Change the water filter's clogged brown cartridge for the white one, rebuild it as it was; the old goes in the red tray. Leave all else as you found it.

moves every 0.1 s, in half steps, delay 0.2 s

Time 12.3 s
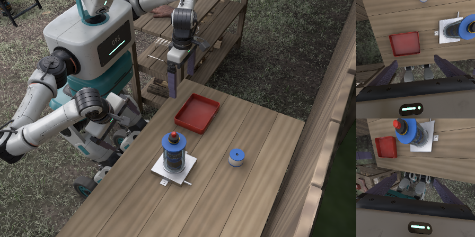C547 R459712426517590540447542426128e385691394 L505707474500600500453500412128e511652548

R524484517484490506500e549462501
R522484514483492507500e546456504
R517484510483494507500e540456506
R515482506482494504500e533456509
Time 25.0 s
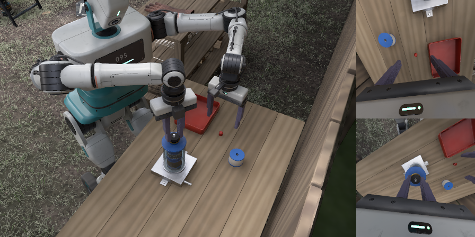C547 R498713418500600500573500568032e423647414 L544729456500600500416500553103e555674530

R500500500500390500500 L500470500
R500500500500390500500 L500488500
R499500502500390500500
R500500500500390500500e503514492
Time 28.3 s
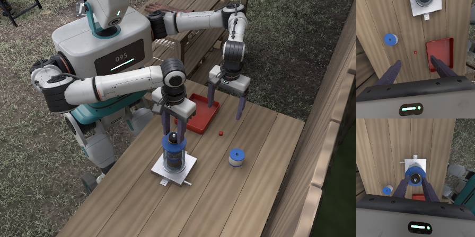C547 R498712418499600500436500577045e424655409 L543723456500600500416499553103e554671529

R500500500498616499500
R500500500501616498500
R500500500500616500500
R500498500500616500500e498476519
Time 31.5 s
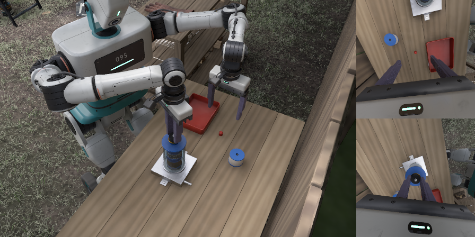C547 R498712418500600500428500570032e424656408 L544723456500600500416499553103e554671529

R499500502500384500500e504512495
R500500500500384500500
R500500500500384500500
R500500500500384500500
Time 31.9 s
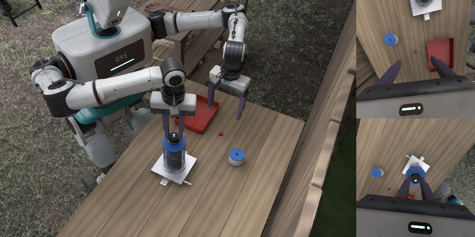C547 R498712418500600500403500477032e425660407 L544723456500600500416499553103e554671529

R499500502500384500500
R499500502500392500500
R499500502500432500500
R500500500500476500500
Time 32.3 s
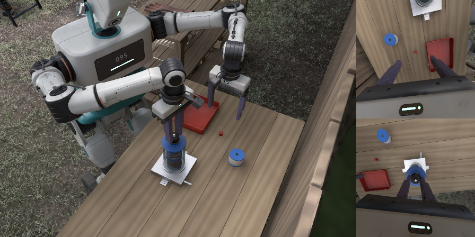C547 R498712418500600500455500411032e426663406 L544723456500600500416499553103e554671529

hold
hold
R499500502500504500512
R499500502500516500500e499492502
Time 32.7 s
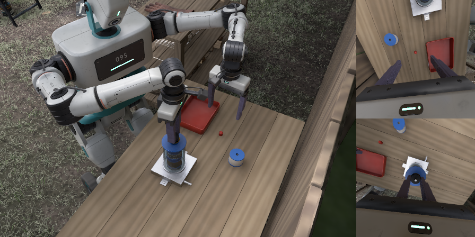C547 R498712418500600500465500406032e426664406 L543723456500600500416500553103e554671529

R500500500500556500500
R500500500500596500500
R500500500500612500500
R500500500500616500500e495482506
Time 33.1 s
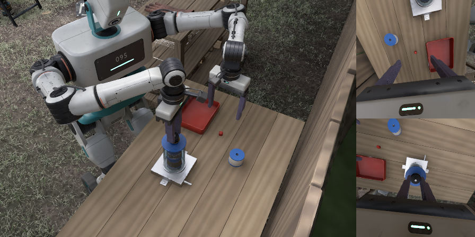C547 R498712418500600500438500421040e426662406 L543723456500600500416500554103e554671529

R500500500500616500500
R500500500500616500500
R500500500501616498500
R500500500501616498500e492478507
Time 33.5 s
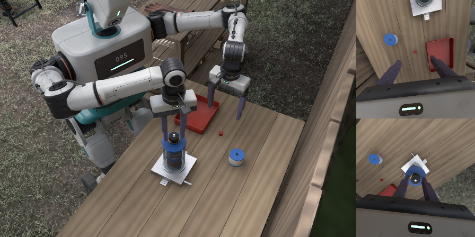C547 R498712418500600499400500498044e425659408 L543723456500600500416499553103e554671529

R500500500500616500500
R500498500500614500500
R500500500500614500500
R500500500500616500500
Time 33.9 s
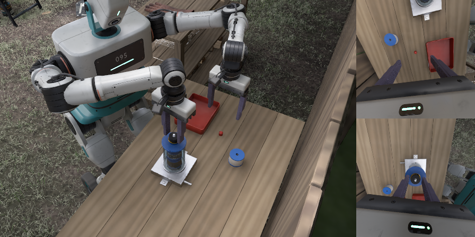C547 R498712418500600500445500583044e424654409 L544723456500600500416500553103e554671529

R500500500500616500500
R500500500498616499500e495476514
R500500500500616500500
R500498500500616500500
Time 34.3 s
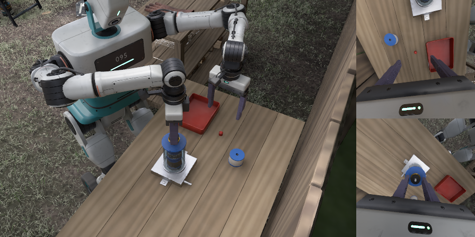C547 R498712418500600500530500595044e423650412 L543723456500600500416499553103e554671529

R500500500500616500500
R500500500500614500500e498474519
R500500500500614500500
R500500500498616499500
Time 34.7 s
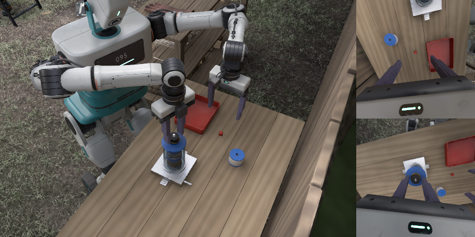C547 R498712418500600500589500546044e423645415 L543723456500600500416499553103e554671529

R500500500500616500500
R500500500500616500500
R500500500500616500500
R499500502500606500460e504476528
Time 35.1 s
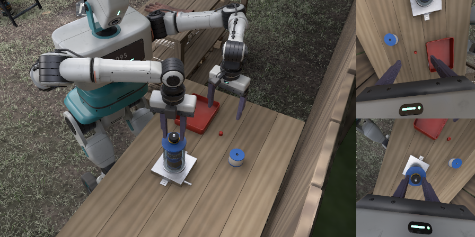C547 R498712418500600500592500460044e423640419 L543723456500600500416500554103e554671529

R500500500500564500460
R500500500500510500460
R500500500502450501500
R500500500500404500500
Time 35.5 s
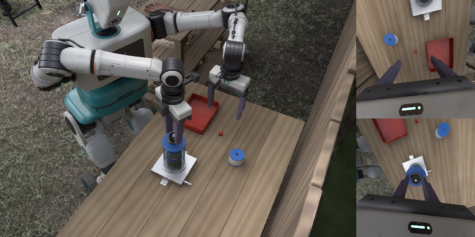C547 R498712418500600500554500416044e423637423 L543723456500600500416500553103e554671529

R499500502500386500490
R499500502500384500490
R499500502500384500490
R499500502502384501500e502520484
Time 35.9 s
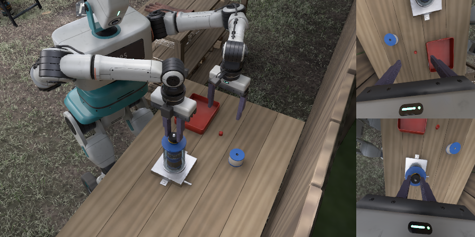C547 R498712418500600500595500469032e423642418 L544723456500600500416499553103e554671529

R499500502502384501500
R499500502500384500500
R499500502500384500500
R499500502499384502500
